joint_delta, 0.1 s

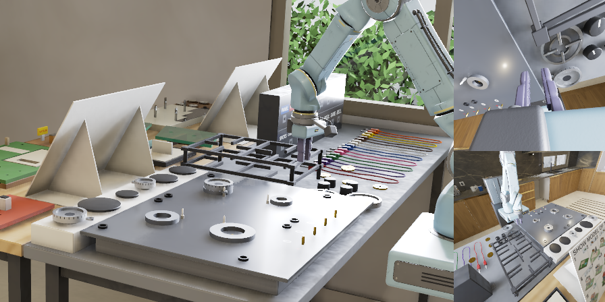R joints -6 29 -23 115 5 45 -28, 497 -91 126, 0 -1 -100, -20 -98 1, 18. Torso joints 516. Base. Camera -148 1700 585, 42 -88 -23, -90 -44 5

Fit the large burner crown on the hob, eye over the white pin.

R592469555559466452309500
